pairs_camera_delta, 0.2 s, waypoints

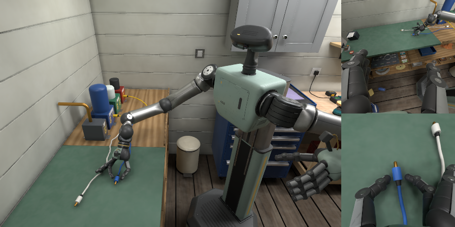R -278 327 1054, -16 97 -18, -99 -15 6, 31, tips 0 -26 145, 23 101 130, 0 23 146, -23 99 132. L 337 170 586, -86 36 36, 22 -37 90, 126, tips 0 76 145, 23 -74 147, 0 -74 147, -23 -74 147. Base. Camera 840, 1 -86 -51

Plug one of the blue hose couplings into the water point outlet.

R: position x=+1 y=+3 z=+2 rotation rx=+0.1 ry=+0.0 rz=+0.1 grip=-13 thumb thumb_x=+0 thumb_y=+1 thumb_z=+0 index index_x=+0 index_y=+1 index_z=-1 middle middle_x=+0 middle_y=-1 middle_z=+0 ring ring_x=+0 ring_y=+3 ring_z=-3 | L: position x=+0 y=+0 z=+0 rotation rx=-0.1 ry=+0.0 rz=+0.0 | base forward=+0 left=+0 turn_left=+0.0
